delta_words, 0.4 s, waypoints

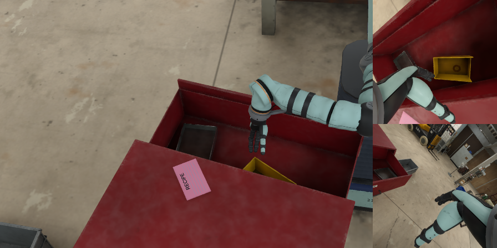R 232 985 1346, 0 100 0, -97 0 22, 81, tips 13 -10 103, 18 89 104, 3 90 105. L 65 1236 846, -10 62 -78, 22 -75 -63, 81, tips 13 11 103, 18 -89 104, 3 -89 105. Camera 1471, -10 78 61, 99 12 0

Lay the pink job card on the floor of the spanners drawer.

R right 0 L left 30 up 41 near 6 tipnear 7 cw 20 tipright 2t500500500i500501500m500500500
